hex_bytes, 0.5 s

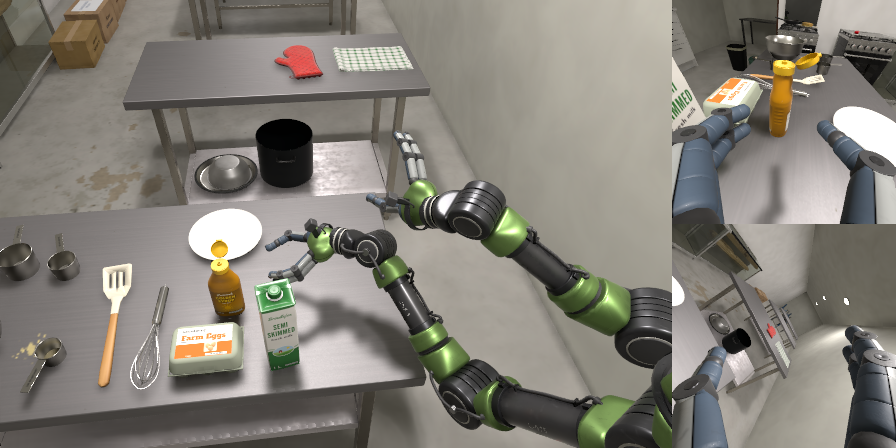R 111 576 746, -45 0 90, 36 -91 18, 126, tips 0 -75 145, 12 74 147, -12 74 147. L -128 801 696, -93 31 -21, -22 0 97, 74, tips 0 46 146, 12 -45 147, -12 -45 147. Camera 943, 1 70 71, 100 -1 0

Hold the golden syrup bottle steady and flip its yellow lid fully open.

7FF8008008008008000008008008008008008008008008008037FB7F38008008006A0800800800800800800800800800
